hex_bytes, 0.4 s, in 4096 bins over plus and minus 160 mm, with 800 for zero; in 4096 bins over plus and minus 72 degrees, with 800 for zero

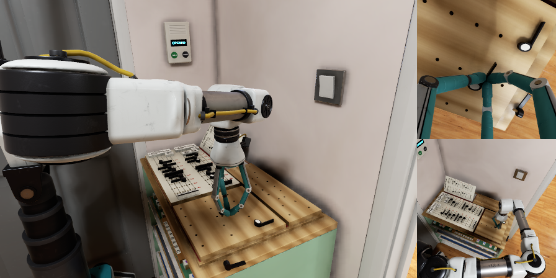R 33 403 550, 0 100 0, 31 0 -95, 0, tips 0 -7 199, 4 4 199, -4 4 199. Base. Camera 1249, -2 34 94, 100 5 0

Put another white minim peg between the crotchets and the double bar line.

6CD51D7BE7F57F8C92EDB8007F280E7F07FE7F8800800800800800800
